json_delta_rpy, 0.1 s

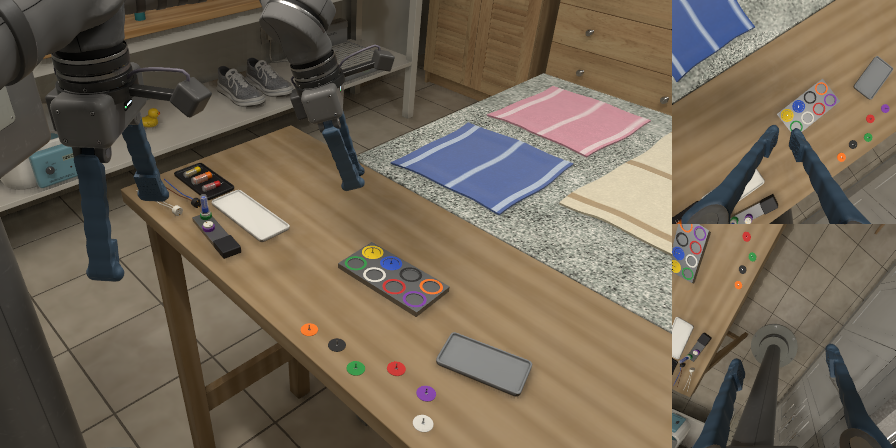R 399 -115 1108, 0 0 -100, 16 -99 0, 124. L 560 220 1001, 29 7 -95, 21 -98 -1, 17. Camera 736 -574 1487, -20 79 -58, 97 25 0

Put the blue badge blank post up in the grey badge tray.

{"left": {"position": {"x": 16.3, "y": -3.6, "z": -14.2}, "rotation": {"roll": 0.5, "pitch": -2.5, "yaw": 0.6}, "grip": 0.12}}
